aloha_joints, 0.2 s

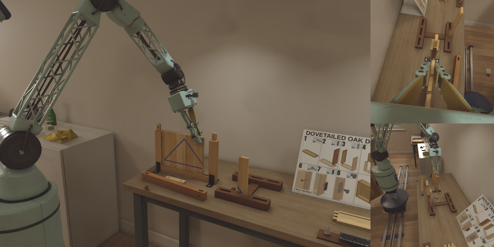R joints 22 29 109 -41 39 101, 678 -411 213, 0 -44 -90, -100 1 0, 11. Torso joints 26. Base. Camera -594 -1089 673, 83 49 -26, 51 -86 0
[0.383, 0.508, 1.911, -0.717, 0.678, 1.754, 0.06, 0.026, 0.000, 0.000, 0.000]

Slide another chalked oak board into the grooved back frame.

[0.380, 0.507, 1.913, -0.715, 0.677, 1.756, 0.21, 0.025, 0.000, 0.000, 0.000]
